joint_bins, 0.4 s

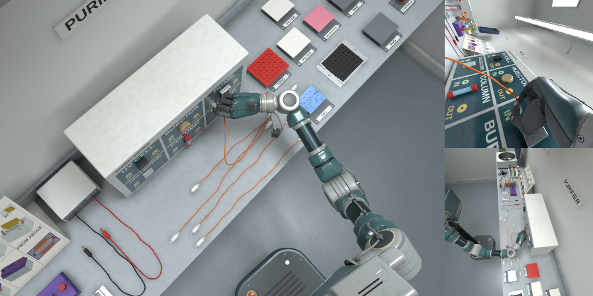R joints 28 19 4 73 102 -62 -115, 679 -159 201, 79 45 -42, -6 74 67, 3, tips 21 33 107, 19 57 108, 7 46 63, -10 43 56, -22 42 51. Torso joints 795. Base. Camera 292 161 1483, 20 -19 -96, -66 -76 1

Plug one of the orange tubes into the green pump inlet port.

128 128 128 128 128 128 128 0 128 128 128 128 128 128 128 128 128 128 128 128 128 128 128 128 128 128 128
